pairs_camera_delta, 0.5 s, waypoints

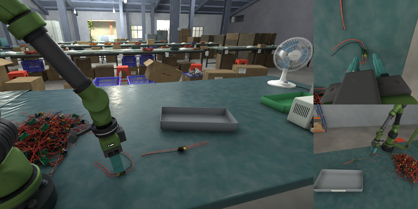R -125 184 511, 13 89 44, 43 35 -83, 43. Camera 1175, 0 -92 -40

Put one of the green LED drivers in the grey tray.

position x=+10 y=+25 z=+24 rotation rx=+1.3 ry=+2.3 rz=-0.7
